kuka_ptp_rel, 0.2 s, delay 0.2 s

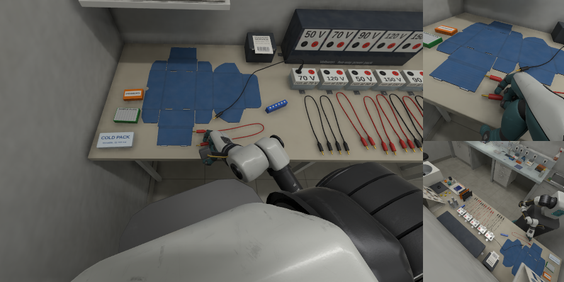R joints -23 19 141 -164 66 -136, 313 -97 10, 15 44 -88, 95 -32 0, 42, tips 15 7 119, 15 86 119, 7 44 74, -10 40 66, -22 39 60. Torso joints 298. Base. Head -20 60. Camera 85 -26 576, 40 -17 -90, -34 -94 2

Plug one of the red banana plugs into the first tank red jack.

PTP_REL {A1 1.97, A2 3.23, A3 -3.38, A4 7.02, A5 -1.73, A6 -4.92}
GRIP(32.3)
SET_thumb({thumb_x 1.1, thumb_y 1.8, thumb_z -2.4})
SET_index({index_x 1.1, index_y -3.3, index_z -3.4})
